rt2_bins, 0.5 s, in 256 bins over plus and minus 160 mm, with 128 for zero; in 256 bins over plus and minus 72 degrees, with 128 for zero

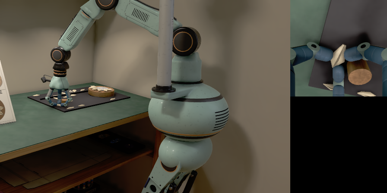R 518 227 7, 2 0 -100, -18 -98 -1, 20, tips 0 -18 132, 15 9 132, -17 10 131. Base. Camera -804 1252 518, 60 -76 -25, -77 -63 9

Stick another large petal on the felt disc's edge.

0 130 122 158 128 128 131 247 128 128 128 128 128 128 128 128 128 128 128 128
